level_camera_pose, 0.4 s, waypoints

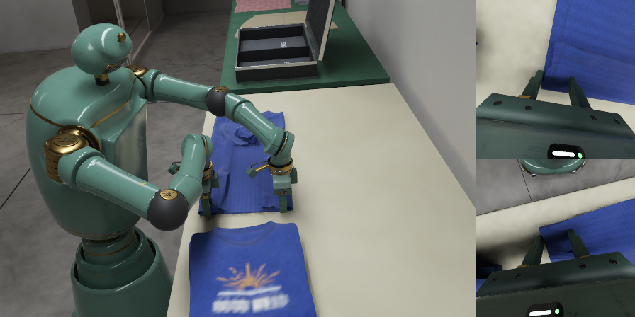R -170 848 1185, 1 100 8, 1 -8 100, 48. L 51 848 1176, 0 100 8, 1 -8 100, 49. Base. Camera 864, -5 50 86, 100 9 0
R457712546501600508501492600048 L513712544500600508501492600049 B500500500

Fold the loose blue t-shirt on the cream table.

R458713547501600509501491600038 L513713545500599511501489599039
